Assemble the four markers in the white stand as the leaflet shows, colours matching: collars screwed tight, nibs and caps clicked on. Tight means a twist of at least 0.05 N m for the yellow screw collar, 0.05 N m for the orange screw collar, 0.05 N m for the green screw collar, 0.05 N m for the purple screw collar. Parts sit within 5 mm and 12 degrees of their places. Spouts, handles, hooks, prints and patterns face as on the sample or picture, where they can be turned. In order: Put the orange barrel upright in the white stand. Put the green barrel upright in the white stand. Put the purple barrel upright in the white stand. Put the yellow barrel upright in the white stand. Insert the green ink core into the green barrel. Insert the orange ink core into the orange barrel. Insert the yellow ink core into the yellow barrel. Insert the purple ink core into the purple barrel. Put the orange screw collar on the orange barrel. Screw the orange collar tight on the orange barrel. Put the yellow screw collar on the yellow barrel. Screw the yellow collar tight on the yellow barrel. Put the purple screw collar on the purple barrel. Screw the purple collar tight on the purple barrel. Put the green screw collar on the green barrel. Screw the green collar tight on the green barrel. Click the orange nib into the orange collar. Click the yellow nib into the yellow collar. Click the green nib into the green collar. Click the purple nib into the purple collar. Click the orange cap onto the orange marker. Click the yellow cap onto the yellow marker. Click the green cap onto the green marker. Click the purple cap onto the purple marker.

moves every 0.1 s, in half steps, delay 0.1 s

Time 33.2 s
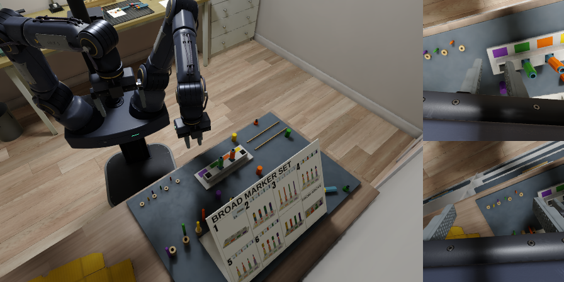C551 R434636391500600500596500528110e363588423 L486675385500600500596500528031e480593459

B493557420
B493554424
B494550430
B494545437
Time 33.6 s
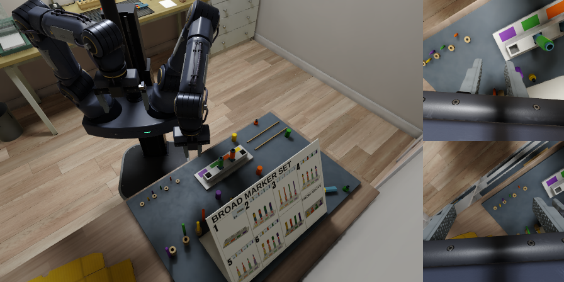C551 R436636392500600500600500506110e374588439 L485675374500600500600500506031e496593448

B494539447
B495531457
B496523467
B497515478
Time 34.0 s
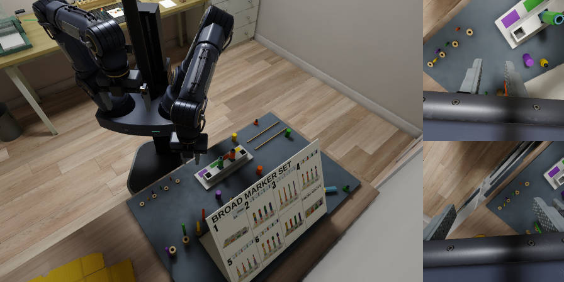C551 R437636392500600500600500493110e382588447 L484675368500600500600500492031e504593440

B499507490
hold
hold
hold
